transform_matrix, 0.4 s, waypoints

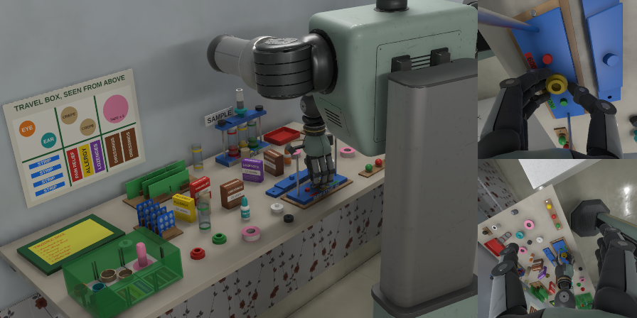R 443 -299 1209, 0 1 -100, -100 1 0, 126, tips 0 -75 145, 23 74 147, 0 74 147, -23 74 147. L 426 -39 942, -6 0 -100, 100 -5 -6, 35, tips 0 26 145, 23 -18 146, 0 -27 147, -23 -18 146. Base. Camera -948 741 1759, 84 -33 -42, -39 -92 -6
right matrix: -0.011 -1.000 -0.002 0.443 -1.000 0.011 0.009 -0.299 -0.009 0.002 -1.000 1.209; gripper: 0.126; thumb: 0.000 -0.075 0.145; index: 0.023 0.074 0.147; middle: 0.000 0.074 0.147; ring: -0.023 0.074 0.147
left matrix: 0.051 0.997 -0.057 0.426 0.999 -0.051 0.000 -0.039 -0.002 -0.057 -0.998 0.942; gripper: 0.035; thumb: 0.000 0.026 0.145; index: 0.023 -0.018 0.146; middle: 0.000 -0.027 0.147; ring: -0.023 -0.018 0.146
base: 0.000 0.000 0.000

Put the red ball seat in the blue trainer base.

right matrix: -0.010 -1.000 0.004 0.443 -1.000 0.010 0.014 -0.300 -0.014 -0.004 -1.000 1.210
left matrix: 0.051 0.997 -0.058 0.426 0.999 -0.051 0.001 -0.039 -0.002 -0.058 -0.998 0.942; gripper: 0.051; thumb: 0.000 0.035 0.145; index: 0.023 -0.031 0.147; middle: 0.000 -0.033 0.146; ring: -0.023 -0.031 0.147
